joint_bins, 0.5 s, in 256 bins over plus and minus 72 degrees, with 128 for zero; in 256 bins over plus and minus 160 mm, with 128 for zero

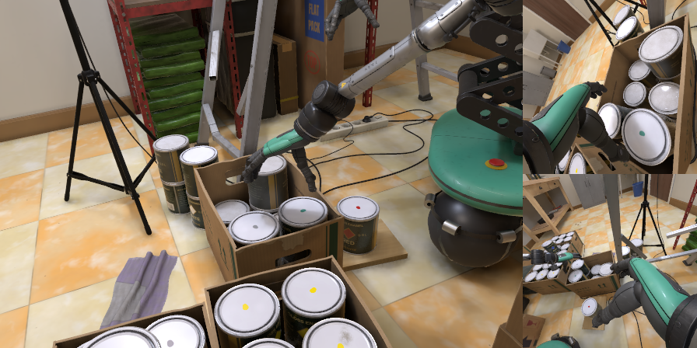R joints 27 34 -25 121 63 -55 26, 465 -12 543, -33 68 -65, 93 37 -8, 96, tips 15 -12 123, 21 106 124, 4 106 125, -13 107 122, -28 104 102. L joints 29 61 -42 85 8 -23 53, 516 433 314, 2 19 -98, -100 5 -1, 96, tips 15 22 117, 21 -116 118, 4 -117 119, -12 -117 116, -28 -114 95. Torso joints 15. Camera 235 1125 791, 37 -77 -52, -92 -39 -8

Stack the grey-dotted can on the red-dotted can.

128 128 128 128 128 128 128 255 128 128 128 128 128 128 128 128 128 128 128 128 128 128 128 153 119 107 94 153 147 104 255 128 128 128 128 128 128 128 128 128 128 128 128 128 128 128 128
